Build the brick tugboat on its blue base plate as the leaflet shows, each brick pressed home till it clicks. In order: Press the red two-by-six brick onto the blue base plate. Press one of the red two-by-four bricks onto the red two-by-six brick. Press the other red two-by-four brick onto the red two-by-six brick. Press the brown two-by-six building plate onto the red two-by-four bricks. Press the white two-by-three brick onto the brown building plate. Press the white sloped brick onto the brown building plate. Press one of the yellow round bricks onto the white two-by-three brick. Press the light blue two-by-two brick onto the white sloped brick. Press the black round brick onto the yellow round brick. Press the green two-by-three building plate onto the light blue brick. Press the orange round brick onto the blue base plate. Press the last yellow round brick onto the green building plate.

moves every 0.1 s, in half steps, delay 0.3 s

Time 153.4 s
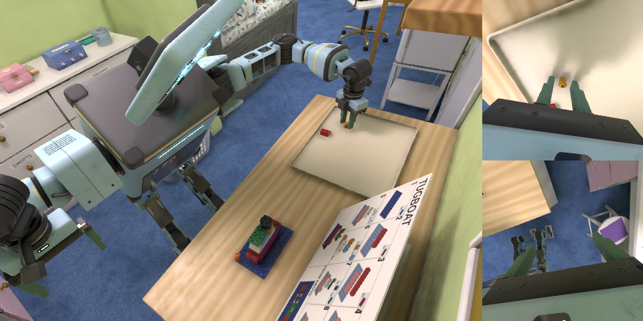C546 R403626309501600500434501425110e331601306 L582676462500600500542501409031e529620517

hold
hold
hold
L500490500
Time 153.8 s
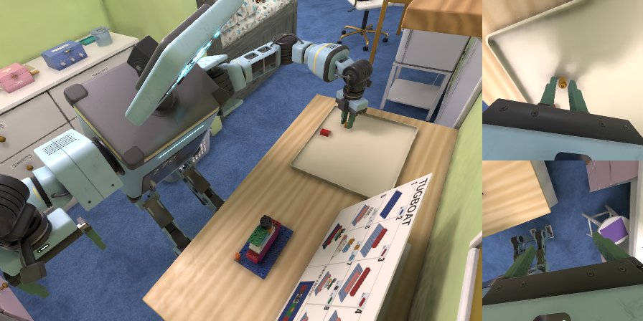C546 R403626309501600500434501425110e331601306 L582676462500600500542500409015e529620517

L500472500
L492454490
L477446469
L460450442500500500500
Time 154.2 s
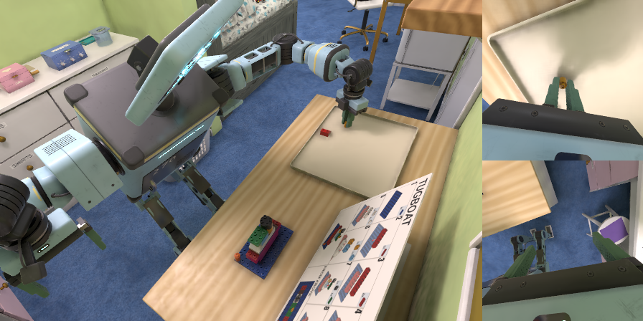C546 R403626309501600500434501425110e331601306 L582674462500600500542500409014e529620517

Re498500501 L443462415e520476472
L432472402e526468462
L429476399
L429478399
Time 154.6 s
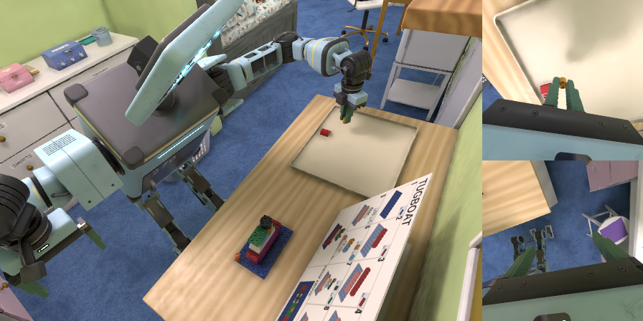C546 R403626309501600500434501425110e331601306 L574663450500600500542500409014e532617514

L429478399
L429478399
L429478399499500503500e528458419
L429476399
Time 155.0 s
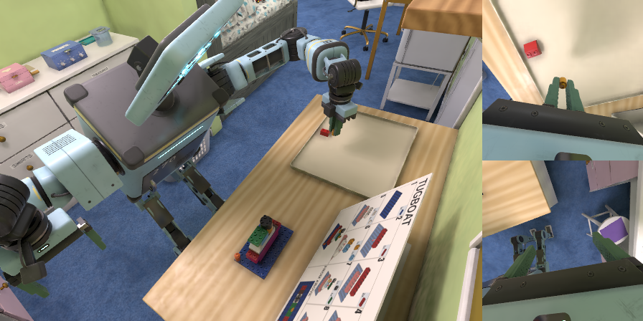C546 R403626309501600500434500425110e331600306 L559658427501600500542500409014e539610501

L431476398
L431478398
L431476398e506460395
L429476399e496458392
